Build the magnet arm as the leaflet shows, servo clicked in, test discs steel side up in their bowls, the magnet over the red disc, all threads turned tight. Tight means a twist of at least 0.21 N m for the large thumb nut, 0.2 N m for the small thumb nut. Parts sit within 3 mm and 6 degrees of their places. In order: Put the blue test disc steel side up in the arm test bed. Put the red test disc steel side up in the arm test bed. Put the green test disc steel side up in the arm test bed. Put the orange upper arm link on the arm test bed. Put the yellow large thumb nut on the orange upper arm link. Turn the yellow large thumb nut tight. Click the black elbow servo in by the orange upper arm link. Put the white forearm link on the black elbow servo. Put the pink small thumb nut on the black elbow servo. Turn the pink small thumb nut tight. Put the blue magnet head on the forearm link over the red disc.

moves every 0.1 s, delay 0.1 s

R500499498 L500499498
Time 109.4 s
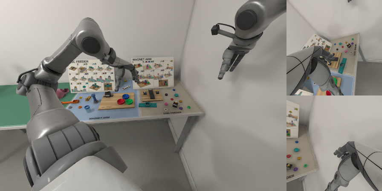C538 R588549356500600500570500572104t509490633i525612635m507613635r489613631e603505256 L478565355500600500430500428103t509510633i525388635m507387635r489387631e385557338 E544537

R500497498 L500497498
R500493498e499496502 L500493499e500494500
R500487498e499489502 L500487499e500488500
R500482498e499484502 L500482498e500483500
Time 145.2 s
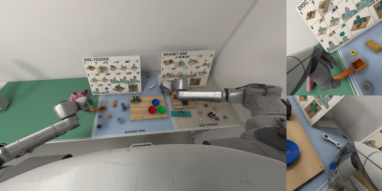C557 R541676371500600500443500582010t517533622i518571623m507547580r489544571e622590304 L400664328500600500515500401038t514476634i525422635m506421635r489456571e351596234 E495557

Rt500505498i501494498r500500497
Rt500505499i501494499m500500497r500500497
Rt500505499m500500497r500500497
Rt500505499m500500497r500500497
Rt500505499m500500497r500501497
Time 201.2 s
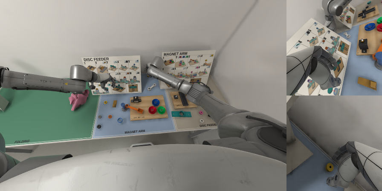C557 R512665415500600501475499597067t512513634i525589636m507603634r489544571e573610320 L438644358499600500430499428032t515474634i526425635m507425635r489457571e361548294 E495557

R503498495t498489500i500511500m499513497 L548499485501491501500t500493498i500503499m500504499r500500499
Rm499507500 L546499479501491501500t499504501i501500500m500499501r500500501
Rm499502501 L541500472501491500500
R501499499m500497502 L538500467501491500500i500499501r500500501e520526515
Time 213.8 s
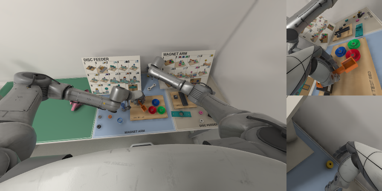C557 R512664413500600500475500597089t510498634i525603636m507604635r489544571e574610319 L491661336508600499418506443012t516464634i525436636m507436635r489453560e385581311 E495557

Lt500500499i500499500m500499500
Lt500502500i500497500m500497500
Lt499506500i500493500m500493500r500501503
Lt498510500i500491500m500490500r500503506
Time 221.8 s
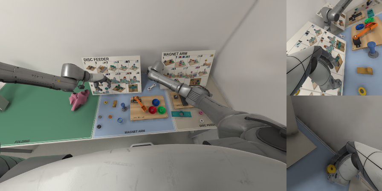C557 R513673413500600500475500597021t514526634i526564636m507562635r489545561e572613317 L427644358501600500418501442041t514478634i525421636m507420635r489457571e363534295 E495557

Rt501518496r500502499
R501497499t501518496
R501491499t501518496
R501483495t501519496
R502477488t501519496
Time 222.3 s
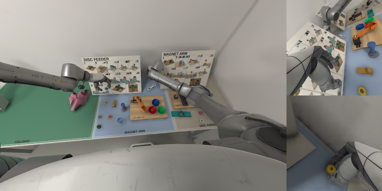C558 R513670413501600500475500597021t514526634i526564636m507562635r489547560e573613317 L427644358501600500418500442041t514478634i525421636m507420635r489457571e363534295 E495557

R502475478t501519495
R504474466t501519495e524502490
R505474457t501519495e527504486
R505477451t501518495e525506483
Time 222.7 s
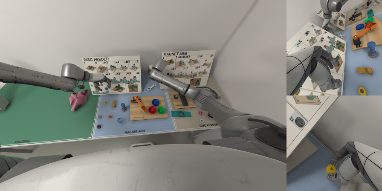C558 R514659402500600501475499597021t514526634i526564636m507562635r489547560e581614314 L427644358501600500418501442041t514478634i525421636m507420635r489457571e363534295 E495557

R503479451499497500500t501518495e523505484
R500481455499492500500t501518495e522500488
R495485459498486500500t500518496
R490487463498482500500t500518496
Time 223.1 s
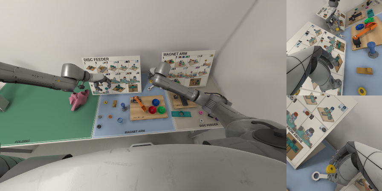C557 R514651382500600501467499595021t514526634i526564636m507562635r489547560e593616307 L427644358501600500418501442041t514478634i525421636m507420635r489457571e363534296 E495557

R484490466499481500500t500518496
R478493468499481500500t500519495
R474496471499481500500t500519495m500493497
R471497474499481500500t500519495
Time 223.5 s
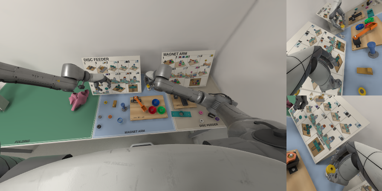C557 R506647368500600501443500582021t514526634i526564636m507562635r489547560e597614305 L427644358501600500418500442041t514478634i525421636m507420635r489457571e363534296 E495557

R469498476499480500500t500518495
R468500477499480500500t500518496
R468501478499481501500t500518496
R470501480499483501500t500518496
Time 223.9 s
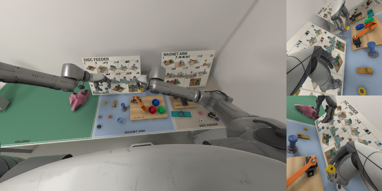C557 R492647357501600500421501562021t514526634i526564636m507562635r489547560e594613309 L427644358501600500418500442041t514478634i525421636m507420635r489457571e363534296 E495557

R477505483500485501500t500519496
R486508490500488501500t500519495
R494508495499493500500t500519495
R498503498t500519495
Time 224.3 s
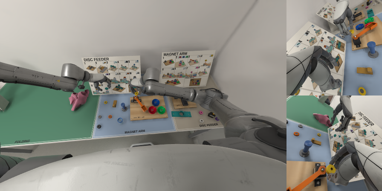C557 R484650352501600500410501544021t514526634i526564636m507562635r489547560e589612313 L427644358501600500418501442041t514478634i525421636m507420635r489457571e363534296 E495557

Rt499513497i499492497m499496498
Rt499513497
Rt499513497
R500502497501500501500t499513497i498492498m500495498
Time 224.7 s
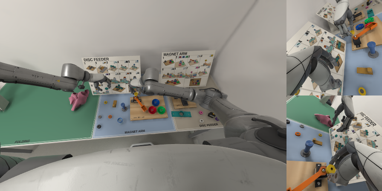C557 R483650352501600499410501544022t514525634i526564635m507562635r489547560e588612313 L427644358501600500418501442041t514478634i525421636m507420635r489457571e363534296 E495557

R499505493t499513497
R498507491501500501500t499514497
R498508493t499514497i498491497
R500506496t499513497
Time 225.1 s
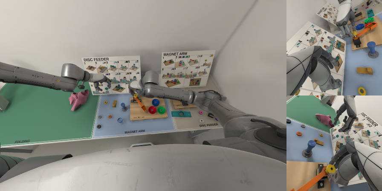C557 R482653349499600501410499544022t514526634i526564636m507562635r489547560e588614311 L427644358501600500418501442041t514478634i525421636m507420635r489457571e363534296 E495557

R501504499t499513497
Rt499514497
Rt499514497
R500500499t499514497
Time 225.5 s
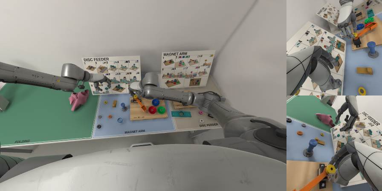C557 R482655349499600501410499544022t514525634i526564636m507562635r489547560e588615310 L427644358501600500418500442041t514478634i525421636m507420635r489457571e363534296 E495557

R500500498t499514497
Rt499514497
R502500498t499514497
Rt499514497
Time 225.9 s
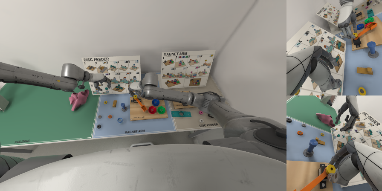C557 R482655349499600501410499544022t514525634i526564636m507562635r489547560e588616310 L427644358501600500418501442041t514478634i525421636m507420635r489457571e363534296 E495557

R502500500t499514497
Rt499514497
R501500499t499514497
R501501499t499515497i498490497
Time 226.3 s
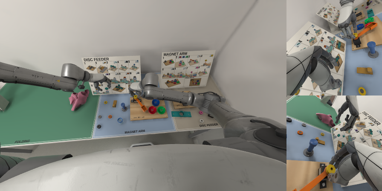C557 R482656349499600501410499544022t514526634i526564636m507562635r489547560e588616309 L427644358501600500418501442041t514478634i525421636m507420635r489457571e363534296 E495557

Rt499515497m500494498
R501501499t499516496i498490496
Rt499518496i498489496m499493497
Rt499518496m499493497
R501501499t499519495
Rt499518495
Rt499519495e505487511
R500501499t499518495e511466526
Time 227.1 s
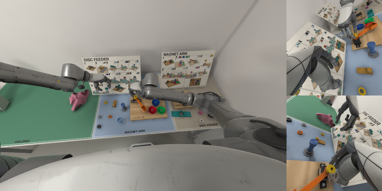C557 R482656349499600501410499544021t514526634i526564636m506562635r489547560e588616309 L427644358501600500418501442041t514478634i525421636m507420635r489457571e363534296 E495557

Rt499518495e511453533
Rt499519495e507449533
Rt499519496m500495498e502448531
Rt499519496e497449528
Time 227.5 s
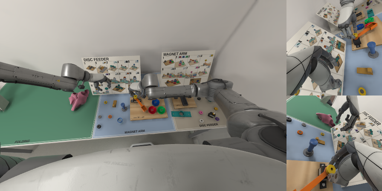C557 R481656349499600501410499544021t514525634i526563635m506561635r489547560e591598322 L427644358501600500418500442041t514478634i525421636m507420635r489457571e363534296 E495557

Rt499519496e492451525
Rt499519496e488452523
Rt499520496e485455520
Rt499520496e482458517
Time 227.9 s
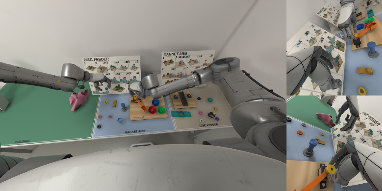C557 R481656349499600501410499544021t514525634i526563635m507561635r489547560e588577333 L427644358501600500418500442041t514478634i525421636m507420635r489457571e363534296 E495557

R501501499t499519495e479460515
Rt499519495e479465512
Rt499519495e478467510
Rt499519495e477471508
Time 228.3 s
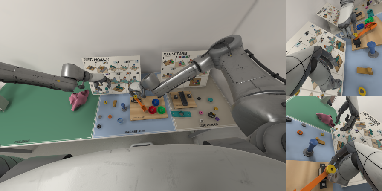C557 R482656349499600501410499544021t514525634i526563635m507561635r489547560e581560339 L427644358501600500418500442041t514478634i525421636m507420635r489457571e363534296 E495557

R502501499500504500500t499519496e483482505
R502501499500512500500t499519496e489495503
R502501499499517500500t499519495
R502501499499519500500t499519495
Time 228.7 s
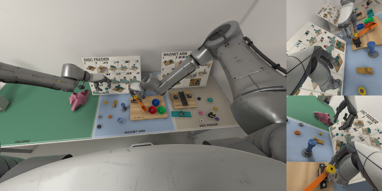C557 R482655349499600501414499551021t514525634i526564636m507561635r489547560e574551341 L427643358501600500418501442041t514478634i525421636m507420635r489457571e363534296 E495557

R502501499500519500500t498519495
R502501499500519500500t498519495e491507501
R502501499500519500500t498519495
R502501499500519500500t498519495
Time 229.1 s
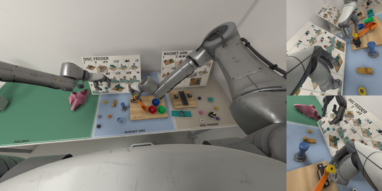C557 R482655349499600500432499573021t514525634i526564636m507561635r489547560e572553342 L427643358501600500418500442041t514478634i525421636m507420635r489457571e363533295 E495557

R502501499500519500500t498519495
R502501499500519500500t498519495e487509501
R501501499500519500500t498519495
R501501499501519500500t498518495
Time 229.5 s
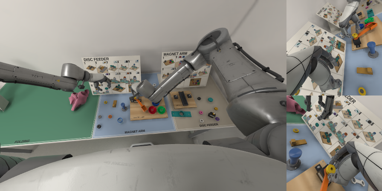C557 R483655349499600500455499589021t514526634i526564636m507561635r489547560e569558342 L427644358501600500418501442041t514478634i525421636m507420635r489457571e363534296 E495557

R502501499501519500500t498519495
R501501499500518500500t498519495e486509500
R501501499500519500500t498519496
R501501499500519499500t498519496
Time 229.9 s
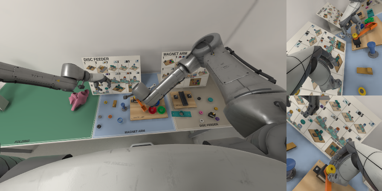C557 R483656349498600501482499598021t514525634i526564636m507561635r489547560e564562342 L427644358501600500418501442041t514478634i525421636m507420635r489457571e363534296 E495557

R501501498500519499500t498519496
R501501498500519500500t498519495e487510499
R501501499500519500500t498519495
R501501498500519500500t498519495
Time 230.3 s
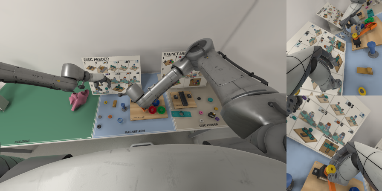C557 R484656349499600501511500599021t514525634i526564636m507561635r489547560e559566342 L427644358501600500418500442041t514478634i525421636m507420635r489457571e363534296 E495557

R501501498500519500500t498519495
R501501499500518500500t498519495e487509498
R501500498500518500500t498519495
R501501498500519500500t498519495e486507498
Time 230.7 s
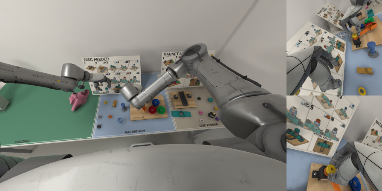C557 R484656349499600501538500592021t514525634i526564636m507561635r489547560e555571341 L427644358501600500418501442041t514478634i525421636m507420635r489457571e363534296 E495557

R501501499500519500500t498519495i498489496e484505498
R501500499500519500500t498519495
R500500498500519500500t498519496
R500501498500519500500t498519496
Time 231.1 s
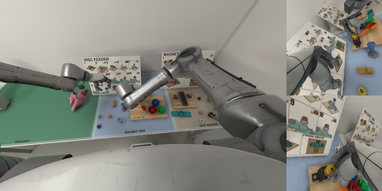C557 R484656349498600501563500578021t514525634i526564635m507561635r489547560e550574340 L427644358501600500418501442041t514478634i525421636m507420635r489457571e363534296 E495557

R500501499500514500500t497519495
Rt497519495e494501499
Rt497519495
Rt497519495
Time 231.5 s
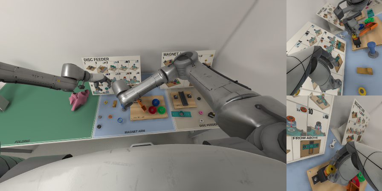C557 R484656348499600501577500564021t514525634i526564635m507561635r489547560e547577339 L427644358501600500418501442041t514478634i525421636m507420635r489457571e363534296 E495557

Rt497518496i498490497
Rt499509498i499495498m500498499
Rt500499500i500500499m500500501
Ri500501500m500501500
hold
Rt500499500i500501500m500501499
R501499499i500501500m500502500
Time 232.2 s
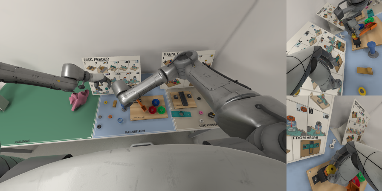C557 R484656348499600501577500564025t514523634i526565636m507563636r489547560e547577339 L427644358501600500418501442041t514478634i525421636m507420635r489457571e363535296 E495557

R501499499t499496500i500506500m500506500r500499501
Rt500497500i500509500m500510500r500498505
Rt500499500i500507500m500510500r500497507
Rt500502500m500506500r500497507
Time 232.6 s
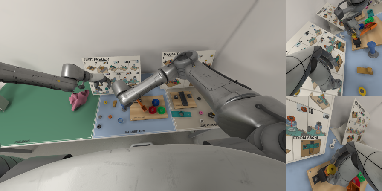C557 R484656348499600501576500564035t514520634i526572636m507571635r489545563e547577339 L427644358501600500418501442041t514478634i525421636m507420635r489457571e363535295 E495557

R500499499t501503500m500502500r500499506
R497498498499500499500t501504500
R497498498499486499500t501504500
R498499499500464500500r500500501e514480507
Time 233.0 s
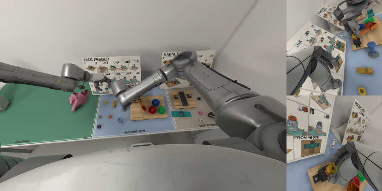C557 R483656348500600500575500567034t514524634i526574636m507575635r489544570e546577339 L427644358501600500418501442041t514478634i525421636m507420635r489457571e363535295 E495557

R501499499501451501500t500503500
R502499498501447500500e528472507
R502499498500446500500t500501500
R502499499499446501500e536471503
